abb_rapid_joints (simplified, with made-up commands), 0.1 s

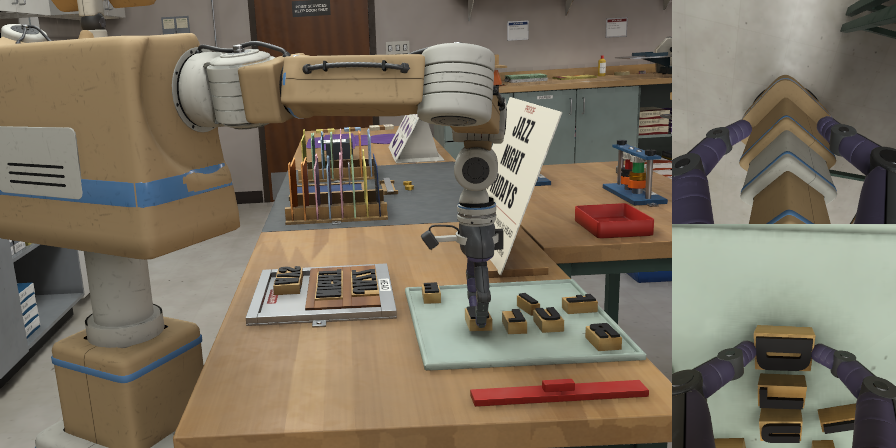R joints 99 85 -116 104 -72 -4 79, 266 -527 38, 0 0 -100, 87 50 0, 46, tips 0 -31 146, 0 31 146. L joints 116 46 -122 132 -69 4 -53, 299 298 117, 0 1 -100, 71 -70 0, 56, tips 0 37 146, 0 -36 147. Torso joints 501. Base. Camera -759 -905 467, 82 51 -25, 52 -86 -6
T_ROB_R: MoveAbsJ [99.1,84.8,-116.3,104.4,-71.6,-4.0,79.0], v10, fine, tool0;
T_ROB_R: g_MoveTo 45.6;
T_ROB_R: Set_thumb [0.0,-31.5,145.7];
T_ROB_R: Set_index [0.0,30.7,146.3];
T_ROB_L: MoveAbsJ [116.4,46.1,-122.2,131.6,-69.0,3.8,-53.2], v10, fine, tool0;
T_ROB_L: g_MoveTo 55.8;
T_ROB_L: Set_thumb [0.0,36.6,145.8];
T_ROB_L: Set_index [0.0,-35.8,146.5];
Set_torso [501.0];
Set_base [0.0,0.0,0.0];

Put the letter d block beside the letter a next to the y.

T_ROB_R: MoveAbsJ [101.7,84.3,-113.5,106.8,-76.9,-2.9,79.7], v150, fine, tool0;
T_ROB_R: g_MoveTo 30.9;
T_ROB_R: Set_thumb [0.0,-19.5,143.7];
T_ROB_R: Set_index [0.0,14.3,141.8];
T_ROB_L: MoveAbsJ [116.4,46.2,-122.3,131.6,-69.0,3.8,-53.3], v10, fine, tool0;
T_ROB_L: g_MoveTo 56.0;
T_ROB_L: Set_thumb [0.0,36.5,146.2];
T_ROB_L: Set_index [0.0,-36.2,146.6];
Set_base [-0.2,-0.1,0.0];
